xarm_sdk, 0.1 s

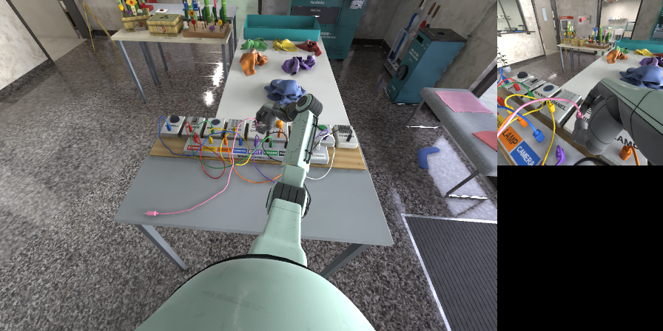R 803 49 81, -15 56 -81, 96 28 1, 1, tips 22 41 129, 24 68 131, 8 54 75, -14 52 67. Base. Camera 106 8 678, 63 7 -77, 11 -99 0
arm.set_servo_cartesian([802.7, 49.5, 80.7, 179.2, -35.6, 106.8])
arm.set_gripper_position(7)
arm.move_thumb(21.9, 41.0, 128.9)
arm.move_index(24.3, 68.4, 131.2)
arm.move_middle(8.2, 53.8, 75.3)
arm.move_ring(-13.6, 52.2, 67.5)
base.move(0.0, 0.0, 0.0)

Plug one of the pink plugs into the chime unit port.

arm.set_servo_cartesian([802.3, 50.3, 72.9, 178.8, -35.2, 106.8])
arm.set_gripper_position(0)
arm.move_thumb(24.4, 53.5, 122.9)
arm.move_index(26.8, 56.4, 124.2)
arm.move_middle(8.2, 53.8, 75.2)
arm.move_ring(-13.6, 52.2, 67.6)
base.move(0.1, 0.0, 0.0)
